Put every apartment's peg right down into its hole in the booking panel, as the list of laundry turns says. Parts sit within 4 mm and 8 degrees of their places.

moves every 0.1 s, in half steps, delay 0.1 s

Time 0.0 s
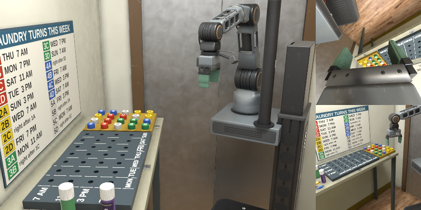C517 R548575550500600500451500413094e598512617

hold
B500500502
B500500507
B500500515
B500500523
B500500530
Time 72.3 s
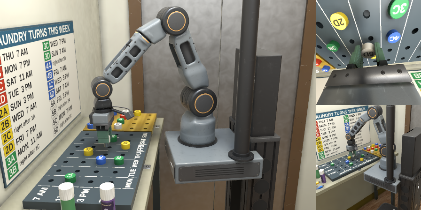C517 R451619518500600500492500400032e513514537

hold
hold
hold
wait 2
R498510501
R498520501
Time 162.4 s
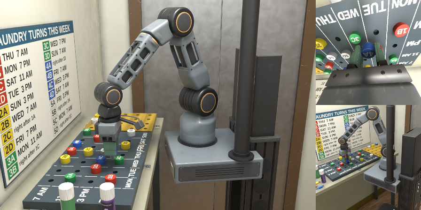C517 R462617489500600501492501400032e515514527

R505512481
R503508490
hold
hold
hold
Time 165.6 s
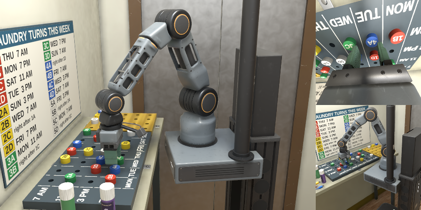C517 R462621488500600500492500400045e513516525

R470496589
R469500596
R469500596
R467500597
R467502597
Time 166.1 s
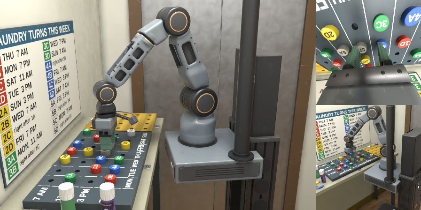C517 R454620512500600500492500400045e513514534

R467502597
R467500597
R468500598
R467500597
R467500597
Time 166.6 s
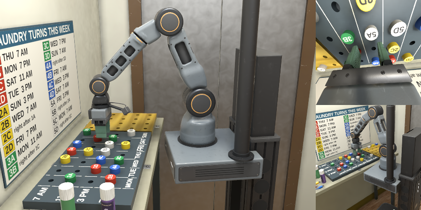C517 R446620539501600499492499400045e510514542

R467502597
R465502597
R467500597
R467500597
R467500597
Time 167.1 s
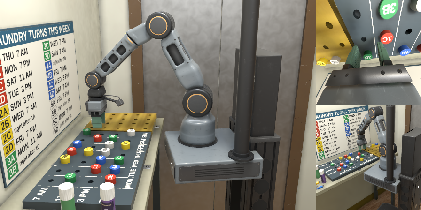C517 R437620565500600499492499400045e503518551

R467502597
R468502594
R468502590
R472504584
R477508569
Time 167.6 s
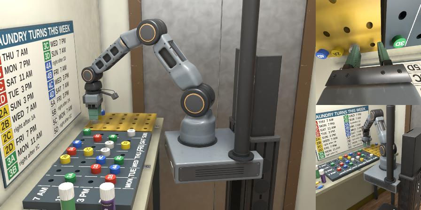C517 R428620591501600499492499400045e495524562

R482510552
R489512532
R494510517
R497506508
hold
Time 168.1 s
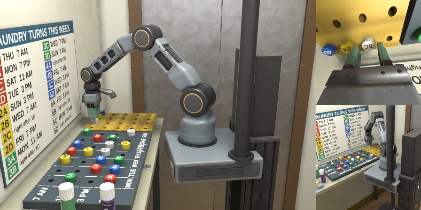C517 R425623601500600500492500400045e490530568

hold
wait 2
R499512498
R497524499
R498530501
R498528501501500502478
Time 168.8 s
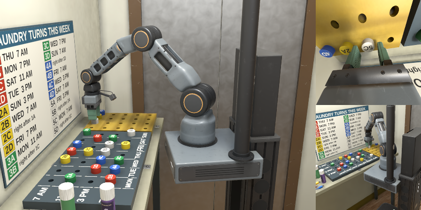C517 R425626601501600500492500400045e489532569

R500522500
R500514500
hold
hold
R500500500500500500467
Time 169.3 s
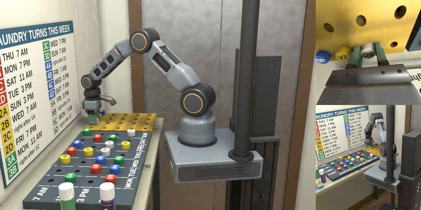C517 R424631601500600500492500400033e487533570

hold
R500498500
R500490500
R500482500
R500470500
R499462498
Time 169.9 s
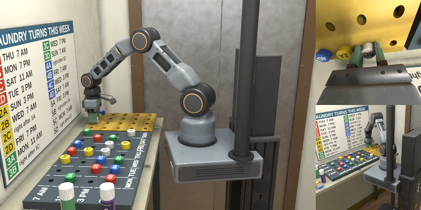C517 R424629601500600500492500400032e488533569

R501458491
R498460479
R497464460
R496472441
R494484419
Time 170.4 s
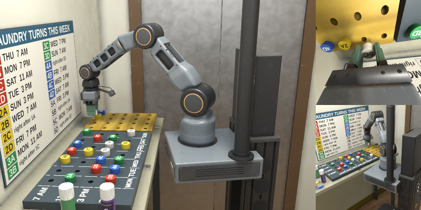C517 R424619597500600500492500400032e492528565

R493494404
R492500396
R494500395
R494500397
R492500398
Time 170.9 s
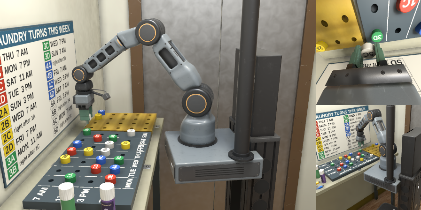C517 R422617571500600501492501400032e493524554

R492500396
R492500396
R494500397
R494500397
R492498398497500499500
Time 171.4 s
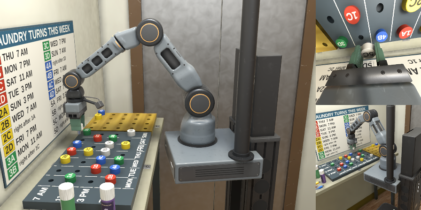C517 R420617542500600501492501400032e493523543

R492500396
R492500396
R494500397
R494500397
R492500396
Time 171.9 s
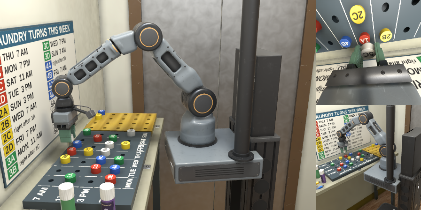C517 R418616517500600500492500400032e490526532

R492500398
R494500397
R495502403
R494504412
R495508427
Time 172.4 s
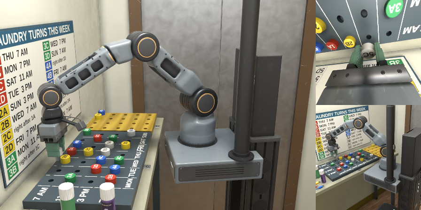C517 R416617486500600500492500400032e486534519

R495510444
R497512465
R499512481
R500508494
hold
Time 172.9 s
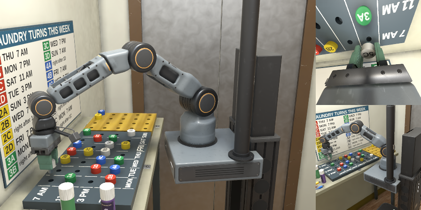C517 R415620472500600500492500400032e484541512

hold
hold
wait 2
R498510501
R496522500
R497526499
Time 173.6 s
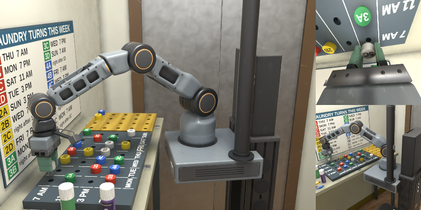C517 R415621472500600500492500400032e483541512

R500524500
R500522500
R500520500
R500518500
R500520500
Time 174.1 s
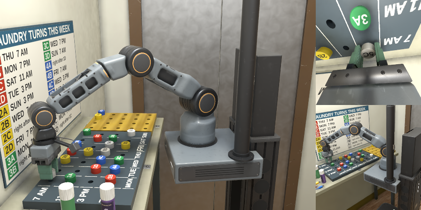C517 R414628472500600500492500400032e482544511

R500524500
R500526500
R500518500
hold
hold
